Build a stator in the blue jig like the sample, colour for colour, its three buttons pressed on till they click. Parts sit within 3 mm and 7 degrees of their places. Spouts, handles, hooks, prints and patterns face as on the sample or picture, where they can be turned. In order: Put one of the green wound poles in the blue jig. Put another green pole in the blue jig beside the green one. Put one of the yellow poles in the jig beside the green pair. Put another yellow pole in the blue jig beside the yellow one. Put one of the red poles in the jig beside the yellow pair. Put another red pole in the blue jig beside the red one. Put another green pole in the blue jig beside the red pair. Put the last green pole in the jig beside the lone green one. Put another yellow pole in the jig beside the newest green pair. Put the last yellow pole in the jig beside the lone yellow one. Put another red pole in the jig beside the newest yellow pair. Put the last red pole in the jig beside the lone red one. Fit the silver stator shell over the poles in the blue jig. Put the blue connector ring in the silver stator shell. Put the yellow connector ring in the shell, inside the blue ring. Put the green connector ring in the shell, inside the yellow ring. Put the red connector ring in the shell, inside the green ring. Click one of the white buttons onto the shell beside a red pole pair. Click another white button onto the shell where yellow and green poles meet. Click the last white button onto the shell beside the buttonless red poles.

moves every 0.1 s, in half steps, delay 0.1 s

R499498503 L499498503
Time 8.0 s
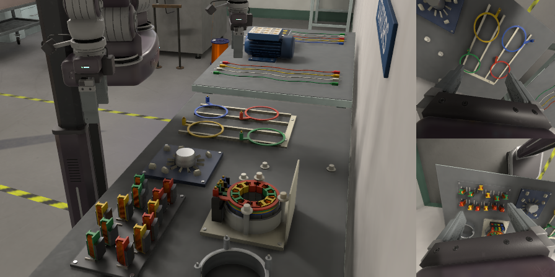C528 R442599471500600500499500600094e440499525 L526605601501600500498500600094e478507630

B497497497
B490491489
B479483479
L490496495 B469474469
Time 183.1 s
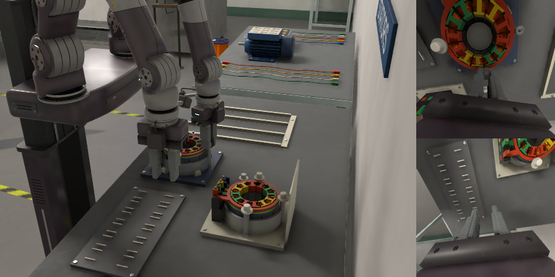C528 R480629450500600500595500470030e447519480 L503655534501600500562500579015e481537558

L498512504
L498502504500500500500
L498494504
L498492504
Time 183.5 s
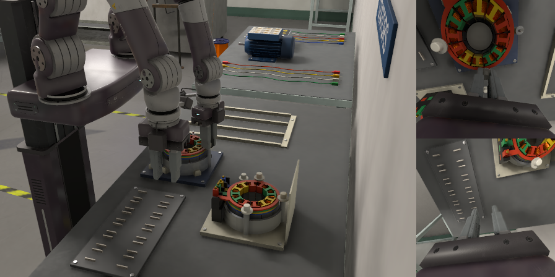C528 R481629450500600500595500470030e447520480 L503655534501600500562500579015e480537559

hold
L498494501
hold
hold
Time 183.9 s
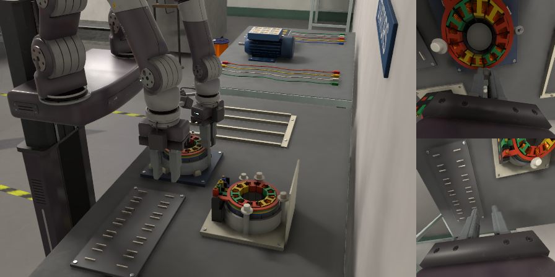C528 R481629450500600500595500470030e447519480 L503655534501600499562500579015e480536559

L498500501
hold
L498500504
L498500504
hold
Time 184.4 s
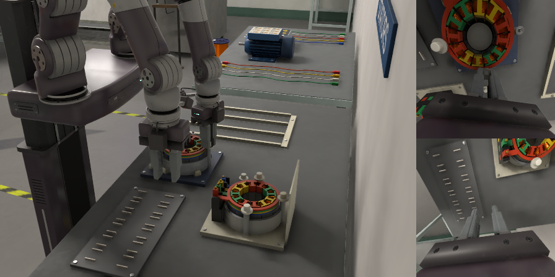C528 R481629450500600500595500470030e447519480 L503655534501600499562500579015e480536559

hold
R499498503500500500495 L499498503500500500510
hold
R500498504 L498494504
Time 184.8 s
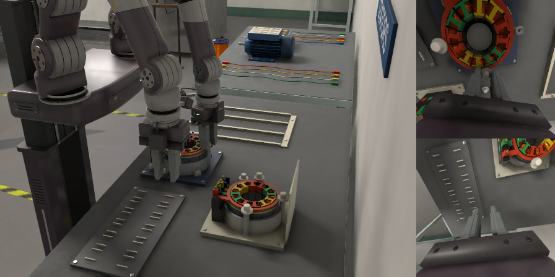C528 R481629450500600500595500470025e447519480 L503655534501600500562500579025e480537559

R507504519 L500478507
R519510537500498500500 L505458518
R539516565500494500500 L519448555
R556524587499494498500 L530448595
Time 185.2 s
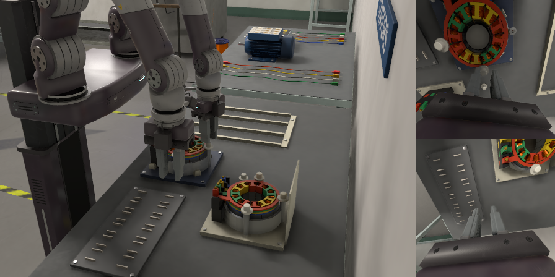C528 R484631455500600500596500471025e449520482 L504649536501600499562500579025e479533561

R564528604499494498500 L539458620500500500500
R567530607500492500500 L543466629
R565530605502492499500 L545472628
R567532604502492499500 L545472628
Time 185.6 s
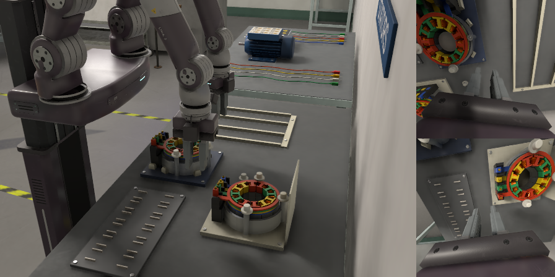C528 R498637475499600499597501476025e458523490 L513641561501600499562500579025e481524577

R567532604501492497500 L543470629
R567532604501492497500 L543470629
R563540602502492499500 L543472629
R561550599502494499500 L544472627
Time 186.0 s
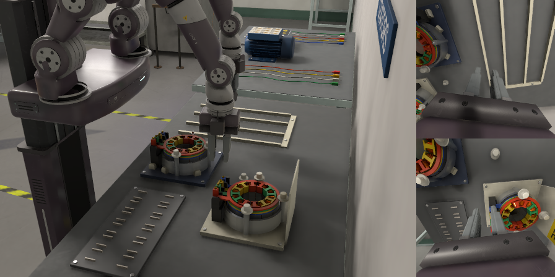C528 R512644496500600499598500481025e469530502 L522635587501600499562500579025e483520593

R558566591502494499500 L541474619
R553576582502494496500 L538474607
R544580569502494496500 L525480579
R537572557 L515488550
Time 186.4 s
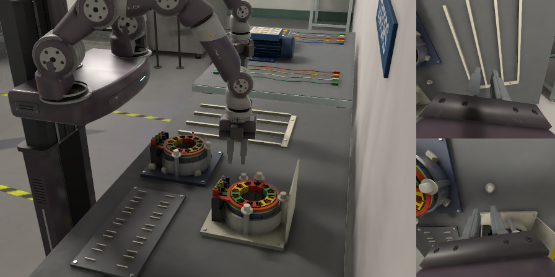C528 R524658515499600499599501485025e480545513 L531630611501600499562500579025e485520606

R524556537 L506494525
R511538517501498497500
R503518505
hold
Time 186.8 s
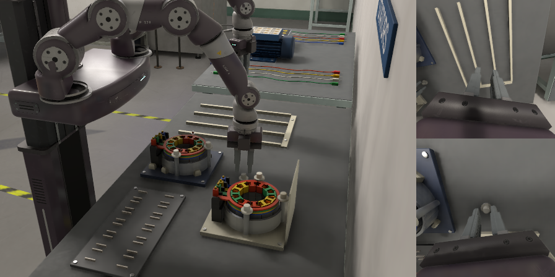C528 R528669522500600499599500487025e485557518 L532629615501600500562499579025e485520609

hold
hold
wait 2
L497498495
hold
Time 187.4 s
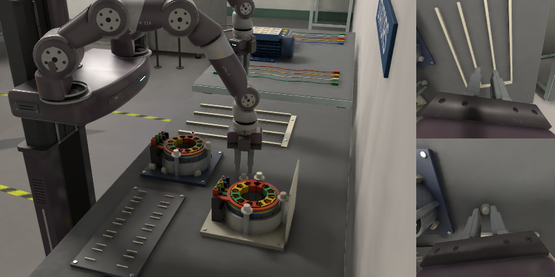C528 R529669522500600500599499487025e485558519 L532629615501600500562499579025e485520609

hold
hold
R498510497
R498520494501500502500
R498524494
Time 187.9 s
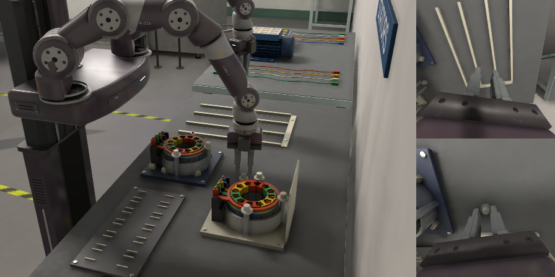C528 R529670522501600500599499487025e485558518 L532629615501600500562499579025e485520609

R498520497
hold
R497502499
hold
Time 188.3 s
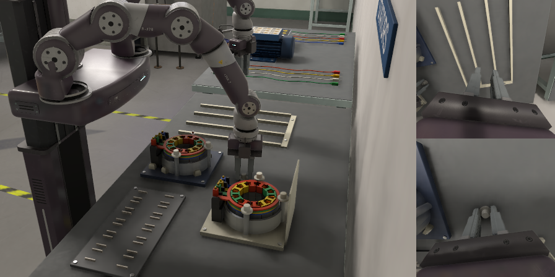C528 R529674521500600500599500487025e486562518 L532629615501600500562499579025e485520609

hold
R497500499502500499475
hold
hold
